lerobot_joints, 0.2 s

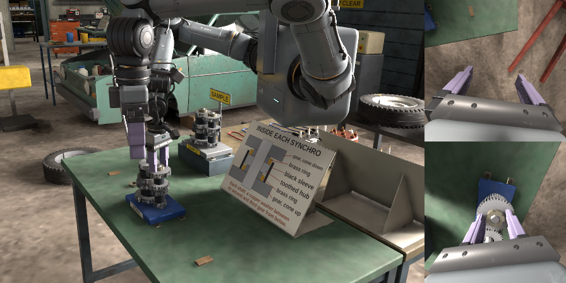R joints 109 28 -128 116 -58 3 -140, 411 -154 181, 0 0 -100, 72 69 0, 46. L joints 144 40 -139 95 -78 38 131, 500 343 446, 0 0 -100, 0 100 0, 94. Torso joints 552. Base. Camera 529 1131 732, -22 -92 -34, -97 22 1
{"right_j1.pos": 109.0, "right_j2.pos": 28.5, "right_j3.pos": -127.7, "right_j4.pos": 116.5, "right_j5.pos": -57.5, "right_j6.pos": 2.8, "right_j7.pos": -140.3, "right_grip.pos": 49, "left_j1.pos": 143.9, "left_j2.pos": 39.6, "left_j3.pos": -139.0, "left_j4.pos": 94.7, "left_j5.pos": -78.4, "left_j6.pos": 37.7, "left_j7.pos": 131.4, "left_grip.pos": 100, "t1.pos": 552.4, "forward.pos": 0.0, "left.pos": 0.0, "turn_left.pos": 0.0}

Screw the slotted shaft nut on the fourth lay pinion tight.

{"right_j1.pos": 110.7, "right_j2.pos": 27.2, "right_j3.pos": -130.0, "right_j4.pos": 116.5, "right_j5.pos": -55.4, "right_j6.pos": 3.7, "right_j7.pos": -164.8, "right_grip.pos": 49, "left_j1.pos": 143.9, "left_j2.pos": 39.6, "left_j3.pos": -139.0, "left_j4.pos": 94.7, "left_j5.pos": -78.4, "left_j6.pos": 37.7, "left_j7.pos": 131.4, "left_grip.pos": 100, "t1.pos": 552.3, "forward.pos": -0.2, "left.pos": 0.0, "turn_left.pos": 0.0}
